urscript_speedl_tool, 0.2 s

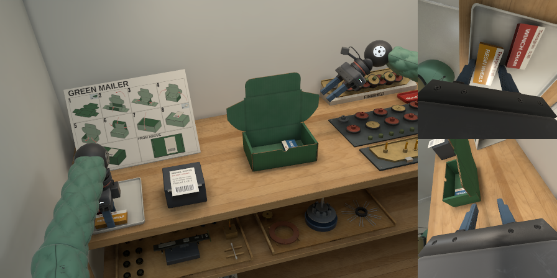R 358 630 1191, -79 60 -10, -13 0 99, 44. L -358 759 790, 0 100 0, -18 0 98, 52. Base. Camera 777, -5 55 84, 100 10 0

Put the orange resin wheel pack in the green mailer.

speedl(in_tool([0.000, 0.000, 0.000, 0.00, 0.00, 0.00]), a=5) # right
rq_move(153) # right
speedl(in_tool([0.002, -0.002, -0.002, 0.00, 0.00, 0.00]), a=5) # left
rq_move(163) # left
set_base([0.000, 0.000, 0.00])
